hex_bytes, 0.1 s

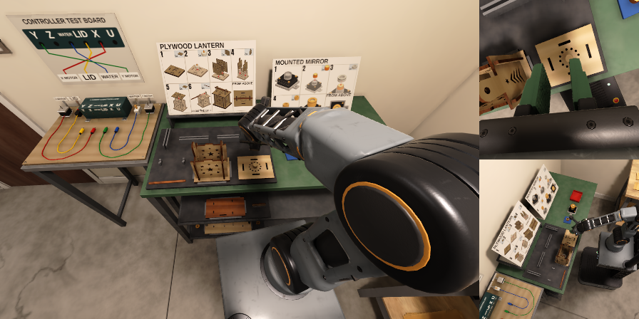R 54 467 435, 6 85 52, 99 0 -12, 26. Camera 679, 0 80 60, 100 0 0

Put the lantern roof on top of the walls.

77381E8EA7C27F484967B
